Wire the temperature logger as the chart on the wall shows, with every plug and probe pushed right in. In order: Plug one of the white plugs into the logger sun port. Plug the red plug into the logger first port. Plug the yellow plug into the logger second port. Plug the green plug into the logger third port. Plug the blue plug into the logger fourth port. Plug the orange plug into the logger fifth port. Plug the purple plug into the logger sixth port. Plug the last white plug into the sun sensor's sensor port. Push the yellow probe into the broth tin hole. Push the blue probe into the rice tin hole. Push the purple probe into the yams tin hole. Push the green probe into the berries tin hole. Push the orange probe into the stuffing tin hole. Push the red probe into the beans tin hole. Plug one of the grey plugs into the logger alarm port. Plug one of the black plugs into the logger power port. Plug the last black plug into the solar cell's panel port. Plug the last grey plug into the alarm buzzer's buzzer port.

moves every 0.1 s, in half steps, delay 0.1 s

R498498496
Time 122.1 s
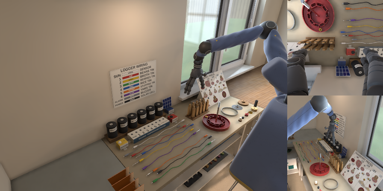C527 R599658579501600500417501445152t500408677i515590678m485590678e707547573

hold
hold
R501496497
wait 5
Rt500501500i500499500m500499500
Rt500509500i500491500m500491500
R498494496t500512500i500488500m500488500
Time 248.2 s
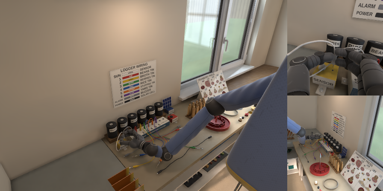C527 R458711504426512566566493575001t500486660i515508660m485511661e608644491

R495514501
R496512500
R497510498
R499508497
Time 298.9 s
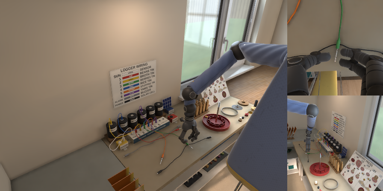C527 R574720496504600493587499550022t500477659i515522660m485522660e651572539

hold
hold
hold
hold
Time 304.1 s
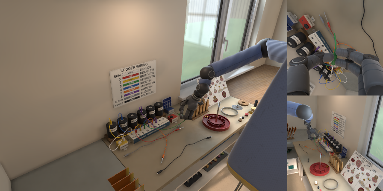C527 R561678520458588524495524403002t500486659i515510660m485511660e694570538

R462482547471576544500e546538486
R461486549470574545500e544546485
R462486547467572548500t500518488i500486491e544550482
R461486549466570549500e540556480
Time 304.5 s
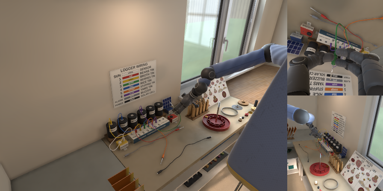C527 R552675531447579532440491421002t500486659i515510660m485511660e700578535

R461486549465568551500e536556479
R461488546461566553500e534558478
R461488549459562557500e531560476
R461488549456558558500e526562476
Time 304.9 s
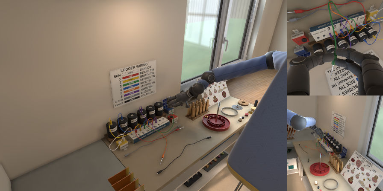C527 R543672542437567539422446467002t500486659i515510660m485511660e705590531

R463488550456556558500e520564475
R461488549453554558500e515566474
R461490546451550562500e507568474
R462490547450548563500e502568473
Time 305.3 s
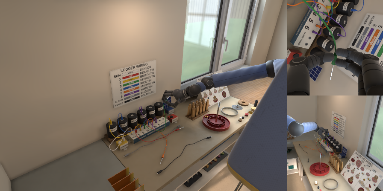C527 R534670554429554545450416521002t500486659i515510660m485511660e707603527

R461488549448544562500e496570472
R459488548447540564500e490574470
R461490546446538566500e484576469
R459490545445534568500e476578467
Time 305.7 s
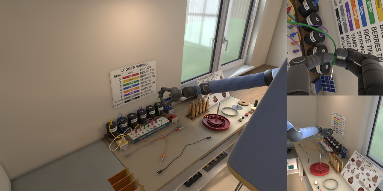C527 R526667565422539550503423564002t500486659i515510660m485511660e704617521

R456490546445530568500e468578464
R454492542447524564500e459578464
R452494541451520562500e452576464
R449498539463514555500e442568468
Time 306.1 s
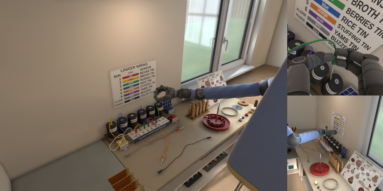C527 R516665576418522553544467583002t500486659i515510660m485511660e696633514

R449500535474510543500e438558472
R457498525487506525500e447536484
R466498514i500485491m500484491
R480496507
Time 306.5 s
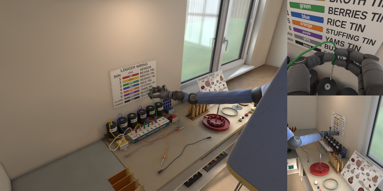C527 R506665582417512554553488584002t500486659i515510660m485511660e685640511

hold
hold
hold
hold
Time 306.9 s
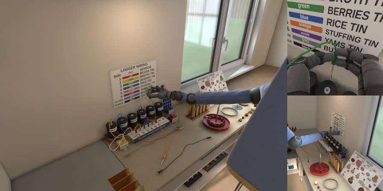C527 R505665583417512555553487584002t500486659i515510660m485511660e684640511

hold
R498498496
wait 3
R504502493505506508500
R508510491510516515500
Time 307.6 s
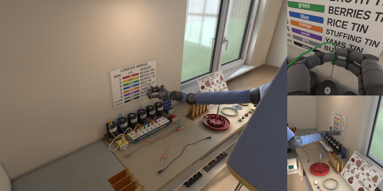C527 R505665583417511555554487583002t500486659i515510660m485511660e684642510

R507522488516524524500
R508528491520530528500e437578434
R511540486514522520500e449560446
R514546485e475536464
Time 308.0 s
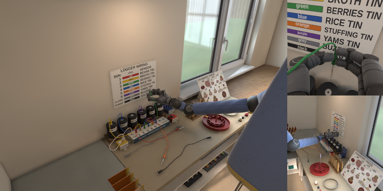C527 R507670581427492568568489573002t500486659i515510660m485511660e675655499

R511542490e487522478
R504536493502502501500e486516485
R497524498e483510490
R495514501e484506495
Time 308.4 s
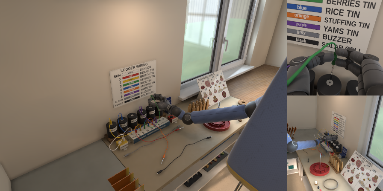C527 R509679580429490569570489571002t500486659i515510660m485511660e673659495

R495508501500502500500e487502499
R495506501e488502500
R495502501e489502498
R496504500
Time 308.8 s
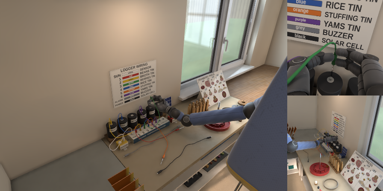C527 R508682581429490570571489570002t500486659i515510660m485511660e671660495

R498508499
R500514496
R500520496
R500528496
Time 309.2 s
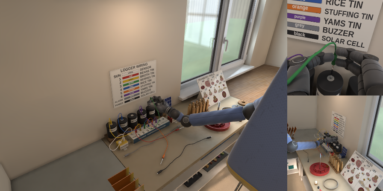C527 R508685581429490570571489570002t500486659i515510660m485511660e670661493

R500532496
R502536497e486506492
R501536498
R500538496
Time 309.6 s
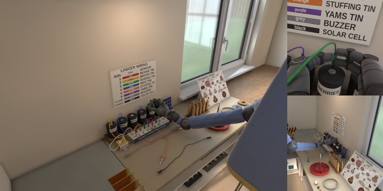C527 R508691581429489570571489570002t500486659i515510661m485511660e667662492

R500526496
R502516497
R502510497
hold
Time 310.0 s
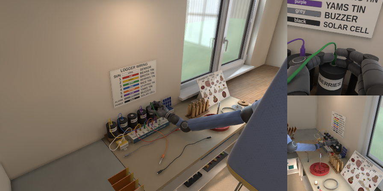C527 R508695581429489570571490570002t500486659i515510661m485511660e666664490

hold
hold
R500502496t500516489i500487492m500486492
R499496497500500500500t500509494i500493495m500493496
R500494496t500495500i500507499m500506499
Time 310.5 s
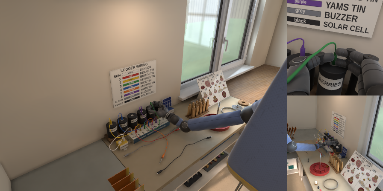C527 R508695581429490570571490570002t500486659i515510661m485511660e666664490

R501490494t500490502i500511500m500510500
R507490488t500489501i500513499m500511500
R518490483t500493500i500508501
R534492478t500498499i500503500m500503500e535498500
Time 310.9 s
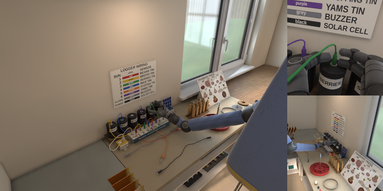C527 R510694579429490570571490570023t500476660i515522660m485522660e669664490

R546492478t500501499e546496502
R557496483m500499500e554496500
R563498489e558496500
R566496491e561494499
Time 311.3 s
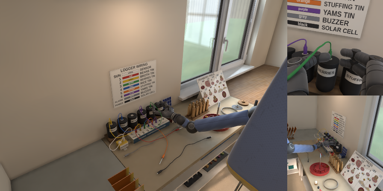C527 R522694576429490570571490570022t500477659i515522660m485522660e681663490

R564496487e560494497
R563496477e560494494
R558494470e560492494
R555494463494500494500e568484496
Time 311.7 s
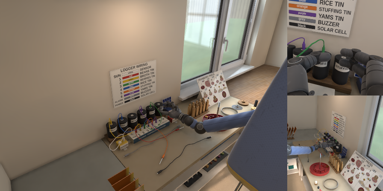C527 R536694572429490570571490570022t500477659i515522660m485521660e696661489

R553492459489500487500e577472504
R548490454496498472500e578458514
R546494451508496456500e574450521
R544492450522494441500e567442529
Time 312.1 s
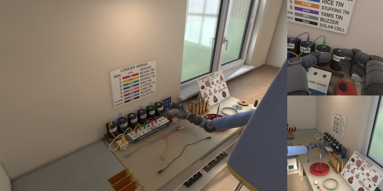C527 R547693562428506570567477571022t500477659i515522660m485521660e712653491

R543492449532490431500e561436534
R541490448539484423500e554430537
R539490447544480419500e547428538
R534492443547474418500e538430537
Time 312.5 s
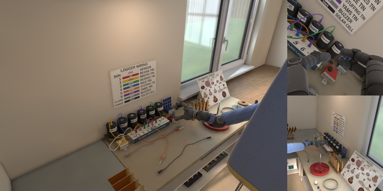C527 R557692551431526567533429562022t500477659i515522660m485521660e724639498

R527496439544468419500e528436535
R515500437543464421500e516442535
R502502434543460421500e499450537
R488504434540456422500e482454541
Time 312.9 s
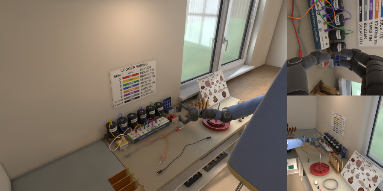C527 R561693538435545561470411533022t500477659i515522660m485521660e727628505

R476506434539452423500e466458545
R468508437537446427500
R466508440533444429500
R468506444529446436500
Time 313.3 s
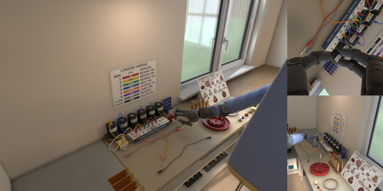C527 R556696524442562553423437489022t500477659i515522660m485521660e717621514

R470506449525448443500e434470544
R473506451523446446500e423470542
R472504450521442445500e407474542
R468506448521438445500e389474541
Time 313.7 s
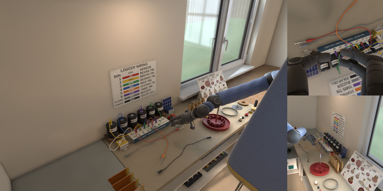C527 R551697513449574544419476446022t500477659i515522660m485521660e701616523

R466508444520432444500e373470540
R465508442521426442500e362464536
R465508442520422444500e360458530
R463506441516420447500e363454525
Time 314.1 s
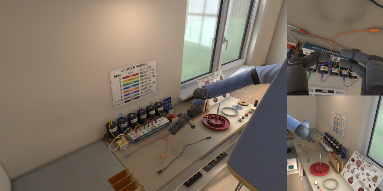C527 R544700501459585533458514410022t500477659i515522660m485521660e675609530

R464508439514416450500e373458517
R464506439512414453500e379456511
R466508440507412457500
R464510439505410461500
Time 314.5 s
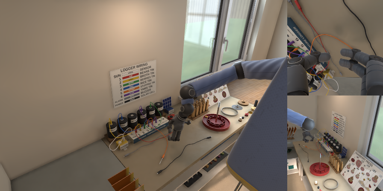C527 R538703489472594519527526407022t500477659i515522660m485521660e650601532

R465516442502408466500
R466522444497410470500e408472489
R468530448492414474500e406452490
R471536452490422478500e413466485
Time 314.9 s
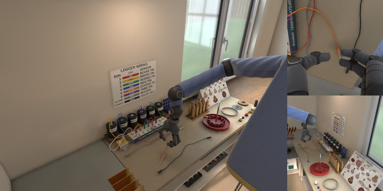C527 R532708476487599504583513446022t500477659i515522660m485521660e629594530

R476544458487438483500e433498479
R480548463487454487500
R486540473491476492500
R490528482
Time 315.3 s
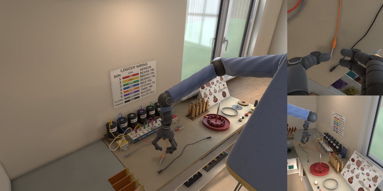C527 R528718469498600492598500478022t500477659i515522660m485521660e617595525

R495514490
hold
hold
hold
hold
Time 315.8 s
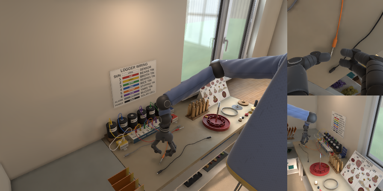C527 R527720468498600492598500478022t500477659i515522660m485521660e616597524

hold
R501498498
hold
R501498498
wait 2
R501512510500506500500
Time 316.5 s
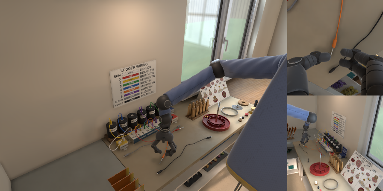C527 R527720468498600492598500478022t500477659i515522660m485521660e617597525

R503526523500512500500
R504534528500516500500
R504532528502516501500
R503532518
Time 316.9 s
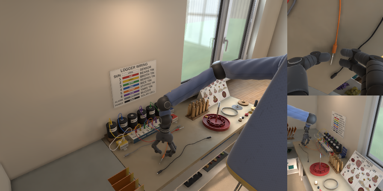C527 R528726473498600492595500469022t500477659i515522660m485521660e620601525

R502532508
R499526502
R500518500t500504500i500496500m500496500
Ri500495500m500495500
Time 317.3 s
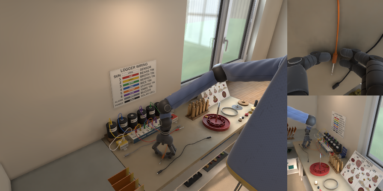C527 R528733475497600493594500467022t500477659i515522660m485521660e620604523

R499500497t500504500
Rt500503500i500496501m500495500
Rt500503500i500496501m500495500
Rt500503500i500496501m500495500
